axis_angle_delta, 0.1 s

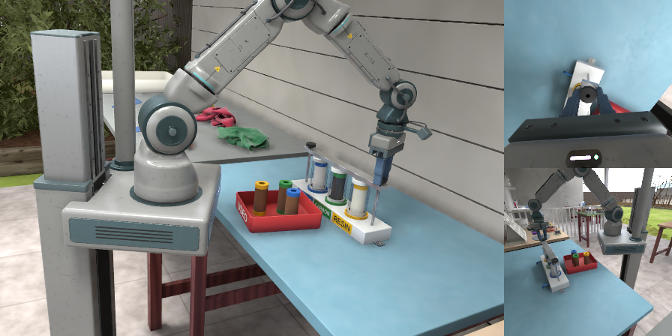R 594 140 176, -1 1 -100, -63 -78 0, 31. Base. Camera 240 -913 557, 1 94 -34, 100 1 7

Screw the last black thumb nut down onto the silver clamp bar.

position: -0.1 0.0 -0.1; rotation: -0.01 0.01 -1.00 30.0; gripper: 2.7
